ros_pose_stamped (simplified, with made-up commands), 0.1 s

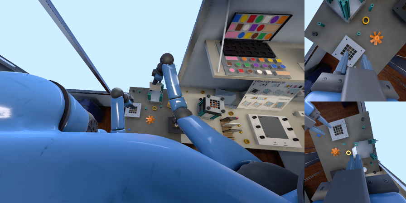R 545 130 320, -4 29 -96, 99 13 0, 5. L 384 265 182, 18 -23 -96, -78 -63 0, 41. Base. Camera 91 18 935, 43 12 -89, 28 -96 0
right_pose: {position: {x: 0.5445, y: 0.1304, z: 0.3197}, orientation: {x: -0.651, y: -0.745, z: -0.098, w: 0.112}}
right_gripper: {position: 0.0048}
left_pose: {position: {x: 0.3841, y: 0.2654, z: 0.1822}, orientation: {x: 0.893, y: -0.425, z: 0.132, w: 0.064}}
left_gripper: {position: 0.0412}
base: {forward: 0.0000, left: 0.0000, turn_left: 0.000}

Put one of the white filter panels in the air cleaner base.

right_pose: {position: {x: 0.5486, y: 0.1305, z: 0.3007}, orientation: {x: -0.654, y: -0.742, z: -0.098, w: 0.112}}
right_gripper: {position: 0.0002}
left_pose: {position: {x: 0.3839, y: 0.2653, z: 0.1824}, orientation: {x: 0.893, y: -0.425, z: 0.132, w: 0.064}}
base: {forward: 0.0000, left: 0.0001, turn_left: 0.000}
